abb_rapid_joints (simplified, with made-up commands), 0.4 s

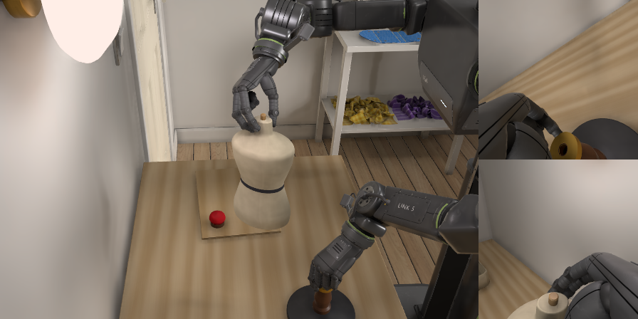R joints 88 -1 -69 76 71 -61 64, 526 224 426, -23 53 -82, 92 40 0, 22, tips 12 22 104, 20 55 106, 5 58 105, -9 36 47, -18 35 43. L joints 80 70 -123 129 18 -71 114, 397 303 98, -1 0 -100, -89 -46 1, 17, tips 13 -18 104, 13 -60 105, 5 -36 60, -9 -34 53, -18 -33 48. Torso joints 792. Base. Camera 594 969 880, -3 -81 -58, -100 4 0
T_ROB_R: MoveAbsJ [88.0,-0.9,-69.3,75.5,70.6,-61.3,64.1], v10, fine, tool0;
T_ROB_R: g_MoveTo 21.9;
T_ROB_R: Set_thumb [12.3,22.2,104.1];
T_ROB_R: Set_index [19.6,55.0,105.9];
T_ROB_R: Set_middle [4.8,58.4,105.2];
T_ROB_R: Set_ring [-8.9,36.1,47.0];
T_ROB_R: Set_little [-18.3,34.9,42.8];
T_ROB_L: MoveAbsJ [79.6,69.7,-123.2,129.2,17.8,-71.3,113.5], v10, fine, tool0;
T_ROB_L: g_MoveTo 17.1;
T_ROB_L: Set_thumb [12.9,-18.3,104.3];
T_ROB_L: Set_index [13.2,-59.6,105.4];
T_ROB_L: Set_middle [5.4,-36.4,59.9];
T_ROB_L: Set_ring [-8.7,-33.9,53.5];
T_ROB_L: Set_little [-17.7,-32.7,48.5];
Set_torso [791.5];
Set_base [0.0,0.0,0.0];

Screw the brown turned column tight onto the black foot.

T_ROB_R: MoveAbsJ [88.0,-0.8,-69.3,75.7,70.6,-61.3,64.1], v10, fine, tool0;
T_ROB_R: g_MoveTo 7.4;
T_ROB_R: Set_thumb [13.6,35.1,100.6];
T_ROB_R: Set_index [18.8,48.1,104.2];
T_ROB_R: Set_middle [5.2,52.4,102.8];
T_ROB_R: Set_ring [-9.1,36.4,46.9];
T_ROB_R: Set_little [-17.8,34.5,43.6];
T_ROB_L: MoveAbsJ [81.4,76.0,-125.4,128.7,13.1,-54.7,96.1], v80, fine, tool0;
T_ROB_L: g_MoveTo 1.3;
T_ROB_L: Set_thumb [14.7,-37.2,99.5];
T_ROB_L: Set_index [15.5,-39.3,99.1];
T_ROB_L: Set_middle [5.5,-36.4,55.6];
T_ROB_L: Set_ring [-8.6,-33.8,50.7];
T_ROB_L: Set_little [-16.7,-32.7,46.1];
